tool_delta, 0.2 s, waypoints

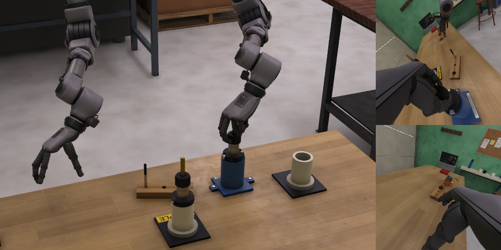R -355 987 1466, 7 93 -37, -89 -10 -44, 96, tips 15 -12 123, 26 105 124, 5 106 125, -16 106 122, -40 102 103. L 139 933 1602, 0 100 0, 80 0 60, 35, tips 19 -22 124, 23 -71 125, 5 -72 125, -12 -43 55, -28 -40 51. Camera 1112, 0 49 87, 100 0 0

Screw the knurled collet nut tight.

R501500500 L497500499500500532483t496474493i499513497m500513496r500501502l500501501
